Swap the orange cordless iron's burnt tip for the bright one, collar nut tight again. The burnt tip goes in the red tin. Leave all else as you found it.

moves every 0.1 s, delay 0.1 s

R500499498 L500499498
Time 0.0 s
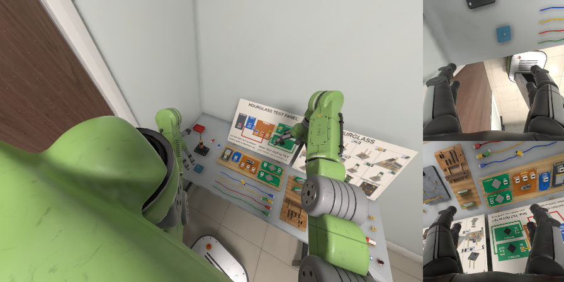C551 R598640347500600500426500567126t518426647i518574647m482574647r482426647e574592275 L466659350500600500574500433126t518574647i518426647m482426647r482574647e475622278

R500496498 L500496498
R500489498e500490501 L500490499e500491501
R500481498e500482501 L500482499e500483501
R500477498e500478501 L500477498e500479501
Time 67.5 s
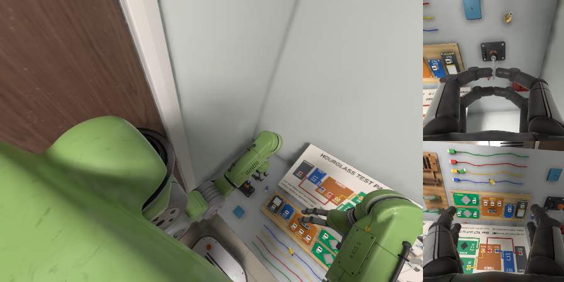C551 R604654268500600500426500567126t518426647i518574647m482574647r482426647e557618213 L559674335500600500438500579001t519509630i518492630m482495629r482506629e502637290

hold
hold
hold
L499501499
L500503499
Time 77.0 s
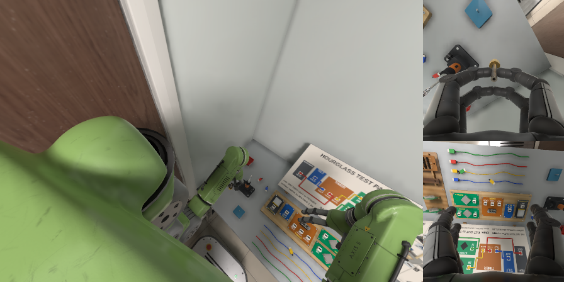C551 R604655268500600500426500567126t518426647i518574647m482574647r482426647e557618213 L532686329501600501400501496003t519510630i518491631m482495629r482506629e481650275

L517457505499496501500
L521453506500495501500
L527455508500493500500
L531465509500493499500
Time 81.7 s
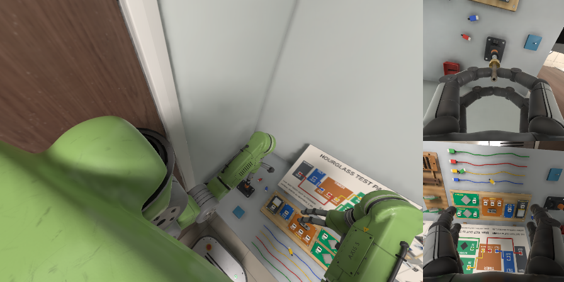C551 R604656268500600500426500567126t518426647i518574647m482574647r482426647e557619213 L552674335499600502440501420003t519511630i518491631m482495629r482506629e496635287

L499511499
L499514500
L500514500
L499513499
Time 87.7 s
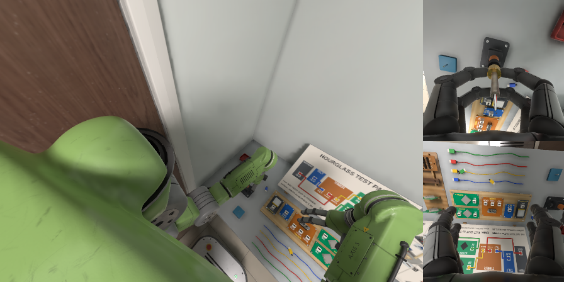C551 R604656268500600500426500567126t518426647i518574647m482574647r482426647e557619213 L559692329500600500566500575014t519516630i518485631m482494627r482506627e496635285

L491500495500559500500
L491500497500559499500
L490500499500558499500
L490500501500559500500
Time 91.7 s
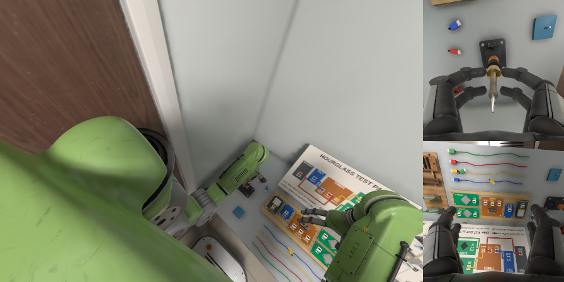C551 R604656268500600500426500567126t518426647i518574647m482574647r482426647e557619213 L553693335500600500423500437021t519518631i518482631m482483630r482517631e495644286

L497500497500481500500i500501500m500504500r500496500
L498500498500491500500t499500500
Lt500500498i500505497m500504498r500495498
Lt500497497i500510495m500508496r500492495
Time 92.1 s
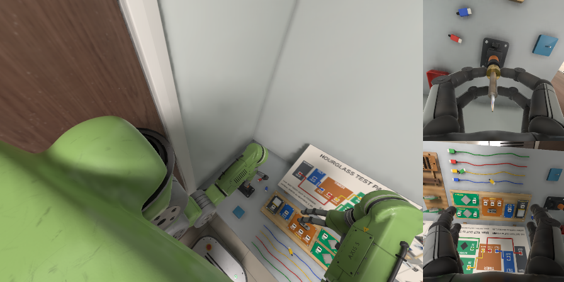C551 R604656268500600500426500567126t518426647i518574647m482574647r482426647e557619213 L552693334500600500440500420018t518517631i518483631m482488630r482512631e494645285

Lt500494496i500514493m500510494r500489493
L499499500500502500500r500492495
L500499501500515500500t500492497i500514494m500507497r500493497
L502499502500530500500
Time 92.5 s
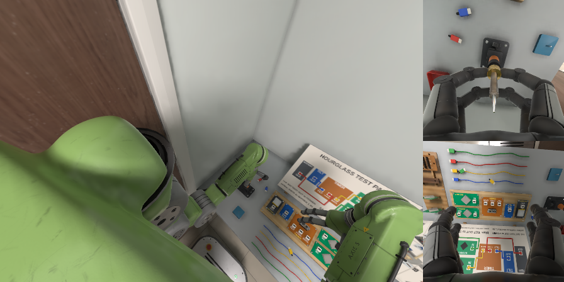C551 R604656268500600500426500567126t518426647i518574647m482574647r482426647e557619213 L552693334500600500437500422015t518516629i518485630m482493627r482506626e494645285

L505499503500545500500
L507499503500555500500i500514493m500507497
L508500501500559500500r500494497
L508500499500560500500
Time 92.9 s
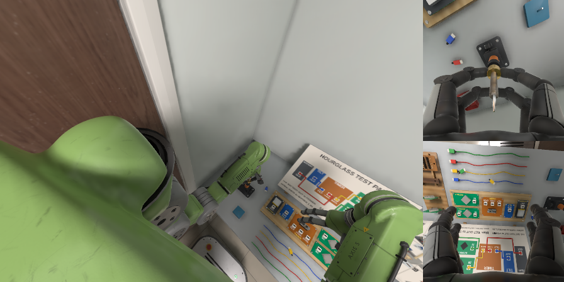C551 R604656268500600500426500567126t518426647i518574647m482574647r482426647e557619213 L555693336500600500402500479014t519515630i518485631m482494628r482505627e496643287

L508499497500561499500t500493497i500512494m500505498r500495498
L508499496500561499500t500494497
L506499494501561500500i500511494m500504498r500496498
L505499492501561500500t500495497i500511495r500496498
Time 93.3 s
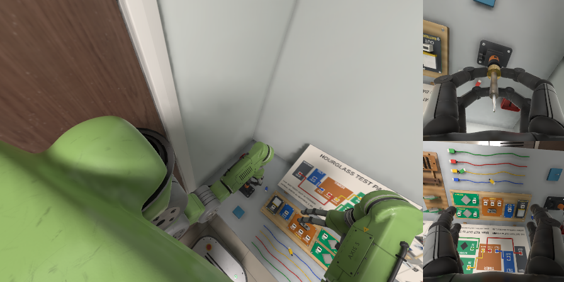C551 R604656268500600500426500567126t518426647i518574647m482574647r482426647e557619213 L558693335500600499422500563014t519515630i518485631m482494628r482506628e498641288

L504500491500561500500i500510495m500503498r500497499
L502499491500560500500
L499499491500560499500
L497499491500560499500
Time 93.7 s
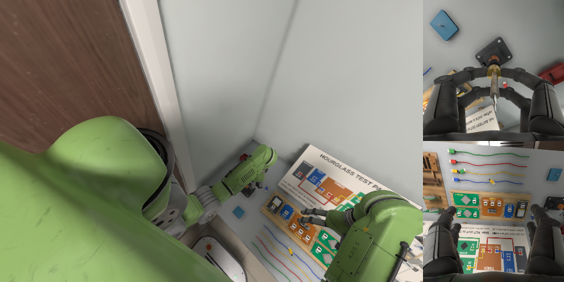C551 R604656268500600500426500567126t518426647i518574647m482574647r482426647e557619213 L560693331500600500500500600015t519516630i518485631m482493628r482506628e498639287

L496499491500561500500
L494499492501561500500
L492499494500560500500
L491499495500560500500
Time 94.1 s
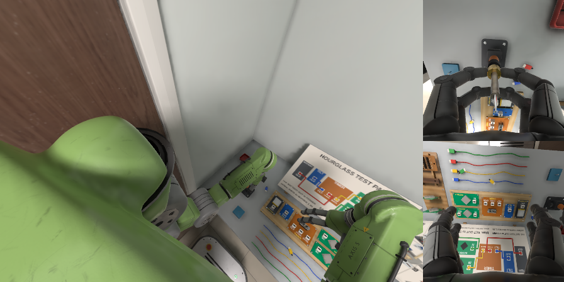C551 R604656268500600500426500567126t518426647i518574647m482574647r482426647e557619213 L558693328500600500578500563015t519516630i518485631m482493628r482506628e496637284

L491499497500561500500
L490499499500561500500
L490499501500561499500
L491499503500560500500
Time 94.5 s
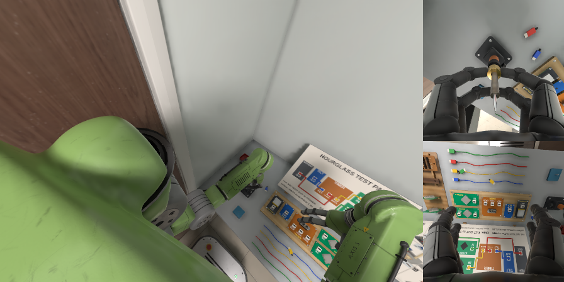C551 R604656268500600500426500567126t518426647i518574647m482574647r482426647e557619213 L555693327500600500598500479015t519516630i518485631m482493628r482506628e493635282

L492499505501560500500
L493499506501559500500
L495499506500551500500
Re500501500 L497499505500541500500t500496499i500507497m500502499r500498499e501490502
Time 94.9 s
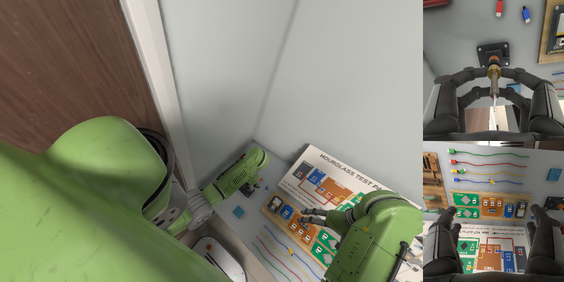C551 R604656268500600500426500567126t518426647i518574647m482574647r482426647e557619213 L552693330500600500548500412015t519516630i518485631m482493628r482506628e491632282

L498499503500529500500t500499500i500503499m500501500r500499500
L498499501500518500500t500501500i500499500m500499500r500501500
L499500500500504500500m500499500
L500500498500490500500t500502499i500498499m500498499r500502499
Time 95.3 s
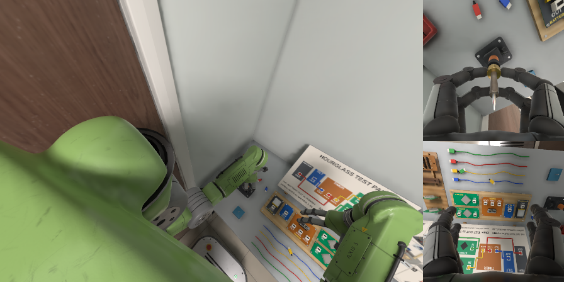C551 R604657268500600500426500567126t518426647i518574647m482574647r482426647e557620213 L551694331500600500513500401017t519517631i518484632m482492629r482507629e491630282

L501499496500477500500t500503500m500497500r500503500
L501499494500466500500t500506500i500494499m500492500r500508500
L502500493500454500500i500494500m500489501r500512502
L505500492500445500500t500502500i500496500m500490502r500511502
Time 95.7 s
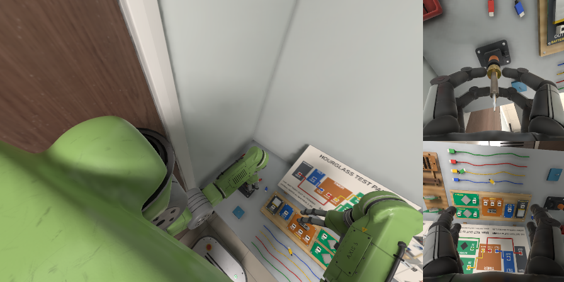C551 R604657268500600500426500567126t518426647i518574647m482574647r482426647e557620213 L552694329500600500550500413025t519521630i518481631m482488629r482511628e491632282

L507499493500442500500i500499500
L508499495500441500500m500496501r500504501
L508500497500441500500
L508500499500441500500t499499500
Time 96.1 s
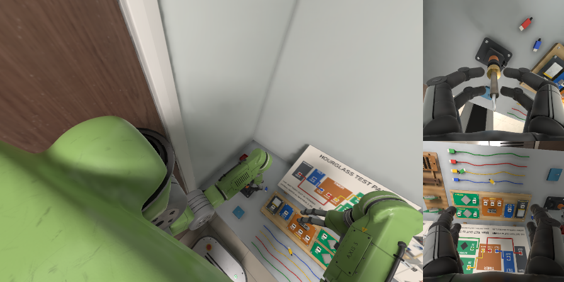C551 R604657268500600500426500567126t518426647i518574647m482574647r482426647e557620213 L555694327500600500598500480028t519522630i518478631m482479630r482521630e492635282

L508499501500442500500
L507499503500442500500
L506499505500441500500
L506499506500441500500
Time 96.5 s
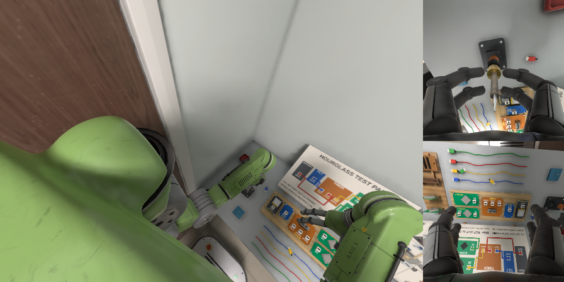C551 R604657268500600500426500567126t518426647i518574647m482574647r482426647e557620213 L558694328500600500579500562027t518521630i518478631m482478630r482521630e495637284

L504499507500441500500
L502500508500441500500
L500499509500441499500
L498499508500441499500
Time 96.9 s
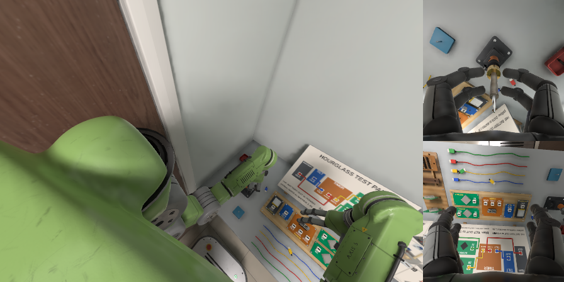C551 R604657268500600500426500567126t518426647i518574647m482574647r482426647e557620213 L560694331500600500504500600027t518521630i518478631m482478630r482521630e498639286

L496499508500441500500
L494500507500441500500
L493500506500441500500
L492500504500442500500
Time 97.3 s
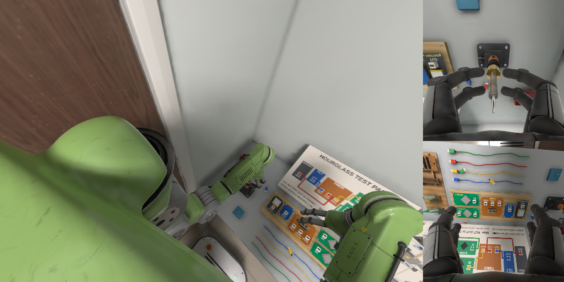C551 R604657268500600500426500567126t518426647i518574647m482574647r482426647e557620213 L559694335501600500426500567027t518521630i518478631m482478630r482521630e498641288

L491499503500442500500
L490499501499441500500
L490499499499441500500
L491500497500443500500t500497500i500503500m500503500r500498500
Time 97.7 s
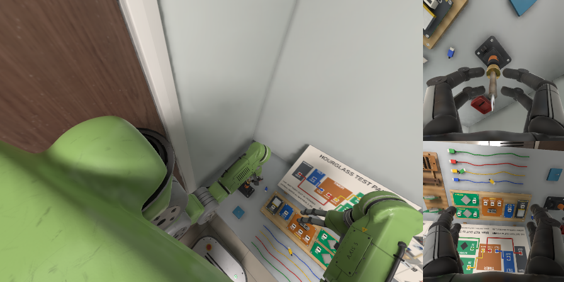C551 R604657268500600500426500567126t518426647i518574647m482574647r482426647e557620213 L555694336500600500401500488027t518521630i518478631m482478630r482521630e497643287

L492500496500450500500t500495500i500508500m500508500r500495500
L494500495500459500500i500510500m500510500
L496499496500471500500t500497500i500505500m500505500r500495500
L497500497500482500500t500502500i500499499m500504500r500495500
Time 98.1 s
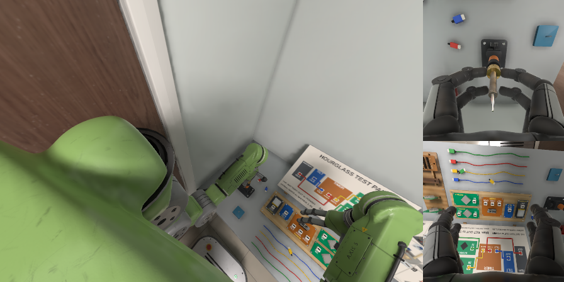C551 R604657268500600500426500567126t518426647i518574647m482574647r482426647e557620213 L552694335501600500431501428018t518517631i518483631m482486631r482517630e494646286

L498500498500491500500r500495500
Lt500500499i500505498m500503499r500498499
Lt500495498i500511496m500507496r500495497
Lt500491496i500515493m500511493r500491494
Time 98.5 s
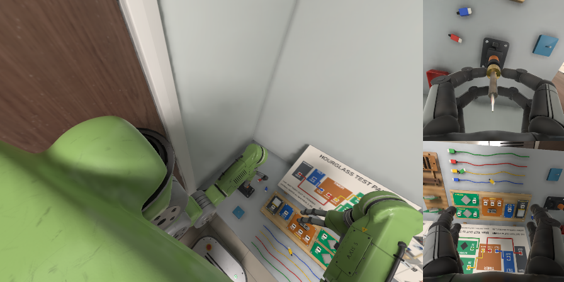C551 R604657268500600500426500567126t518426647i518574647m482574647r482426647e557620213 L552694334501600500440500420019t518518630i518484630m482489630r482513630e494646285

Li500515493m500510494r500491495
L499499499500503500500t500492497i500515493m500508497r500492497
L500499500500515500500
L502499502500529500500t501492496m500505498r500495498
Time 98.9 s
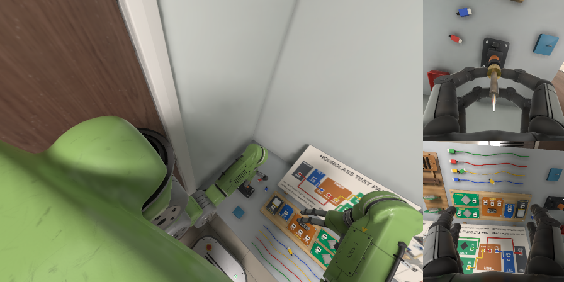C551 R604657268500600500426500567126t518426647i518574647m482574647r482426647e557620213 L552694334500600500437500422015t518516630i518485631m482495627r482507627e494646285

L505500503500544500500
L507500503500555500500
L508500501500560500500
L508500499501561500500
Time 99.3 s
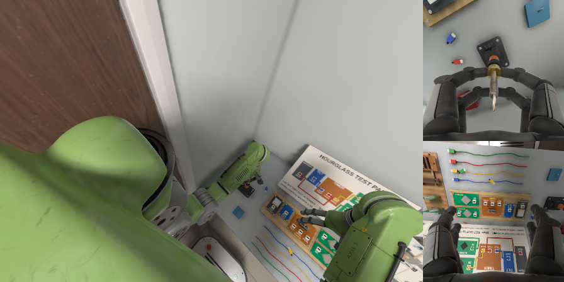C551 R604656268500600500426500567126t518426647i518574647m482574647r482426647e557620213 L555694336500600500402500478014t519516630i518485631m482496627r482507628e496644287

L508500497501561500500t499493497i500514493m500504498r500496498
L507500495500561500500t499494497
L506500493500561500500
L505500492501561500500i500513494m500503498r500497498
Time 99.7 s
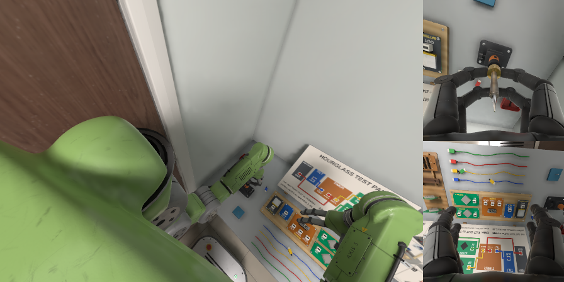C551 R604657268500600500426500567126t518426647i518574647m482574647r482426647e557620213 L558694335500600500422500563014t518516630i518485631m482495627r482507628e498642288

L503500491501561500500
L501500491500561500500i500512494m500503499
L499500491500560500500
L497500491500560499500
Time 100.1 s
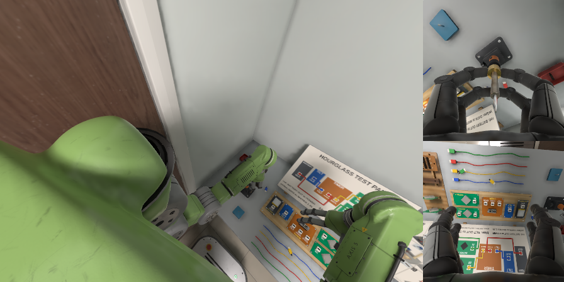C551 R604657268500600500426500567126t518426647i518574647m482574647r482426647e557620213 L560694332500600500500500600014t518516630i518485631m482495627r482508628e498640287

L495500491500561499500
L494500492500561500500
L492500494500560500500
L491500495500560500500
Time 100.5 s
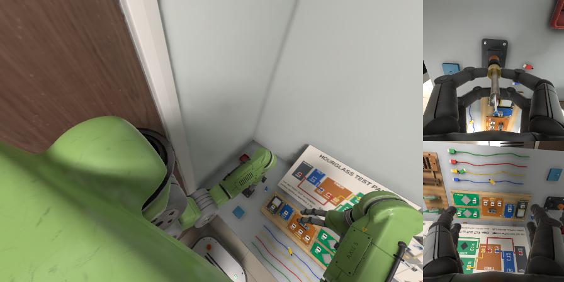C551 R604657268500600500426500567126t518426647i518574647m482574647r482426647e557620213 L558694328500600500578500563014t518516630i518485631m482495627r482508628e496639284

L490500497500560500500
L490500499500561500500
L490500501500561499500
L491500503500561499500
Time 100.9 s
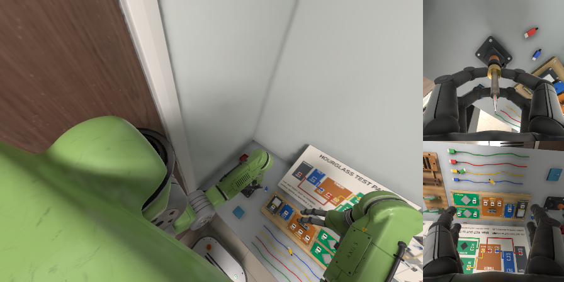C551 R604657268500600500426500567126t518426647i518574647m482574647r482426647e557620213 L555694327500600500598500480014t518516630i518486631m482495627r482508628e493637282

L492500505500561500500
L493500506501559500500
L495500506501551500500
L497500505500541500500t500495498i500509496m500502499r500497499
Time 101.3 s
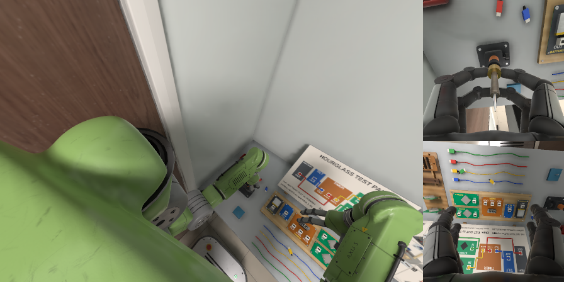C551 R604656268500600500426500567126t518426647i518574647m482574647r482426647e557620213 L552694329500600500556500417014t518516630i518486631m482495627r482508628e491635282

L498500503500529500500t500498500i500503499m500501500r500499500
L499500501500518500500t500501500i500499500m500499500r500501500
L499500499500503500500t500502500m500499500r500501500
L500500498500490500500t500502500i500499500m500498500r500502500
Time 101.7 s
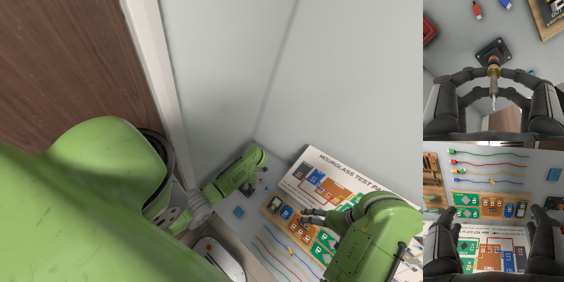C551 R604657268500600500426500567126t518426647i518574647m482574647r482426647e557620213 L551694331501600500513500401017t518517631i518484631m482495628r482509628e491633282

L500500496500477500500t500503500i500498500m500497500r500503500
L502499494500466500500t500505499i500495499m500492500r500508500
L503499493500454500500t500505500i500493499m500487502r500510501
L505499493500446500500t500502500i500496499m500488502r500509502
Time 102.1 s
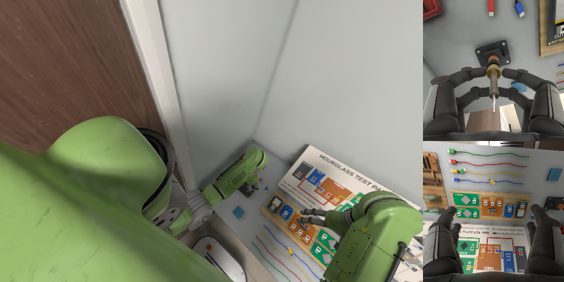C551 R604657268500600500426500567126t518426647i518574647m482574647r482426647e557620213 L552694329501600500550500413024t518521630i518481631m482490628r482514628e491634282

L506500494500442500500
L508500495500441500500m500496501r500503501
L508500497499441500500i500501500m500498501
L509499499499441500500t501499500
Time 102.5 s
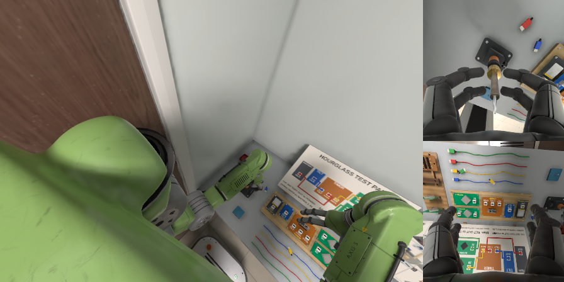C551 R604657268500600500426500567126t518426647i518574647m482574647r482426647e557620213 L555694327500600500598500480028t518522630i518478630m482480630r482521630e492637282

L508499501500441500500
L507499503500441500500
L506499505500441500500m500499500
L506499506500442500500
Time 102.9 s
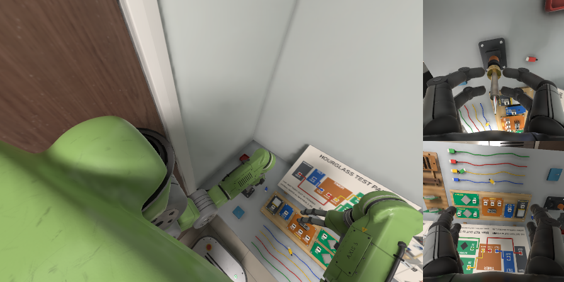C551 R604657268500600500426500567126t518426647i518574647m482574647r482426647e557620213 L558694328500600500578500562027t519521630i518479630m482479630r482521630e495639284

L504500507500442500500
L502499508500441500500
L500499509500441500500
L498499508500441500500
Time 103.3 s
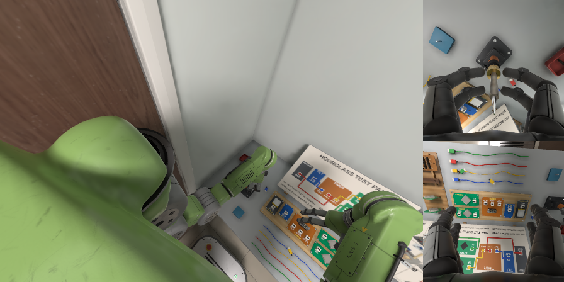C551 R604657268500600500426500567126t518426647i518574647m482574647r482426647e557620213 L560694331500600500504500600027t519521630i518479630m482478630r482521630e498641286

L496499508500441500500
L494500507500441500500
L493499506500441500500
L492500504500442500500
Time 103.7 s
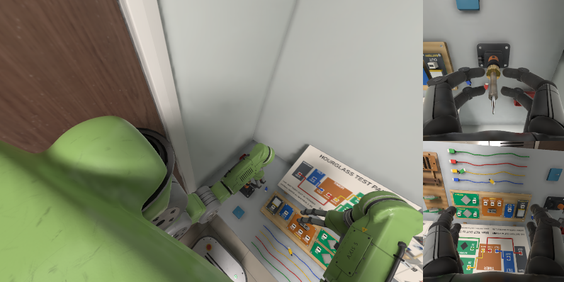C551 R604657268500600500426500567126t518426647i518574647m482574647r482426647e557620213 L558694335500600500426500567027t519521630i518479630m482478630r482521630e499642288

L491499503500442500500
L490499501500442500500
L490500498500441500500
L491500497500442500500t500497500i500502500m500503500r500498500
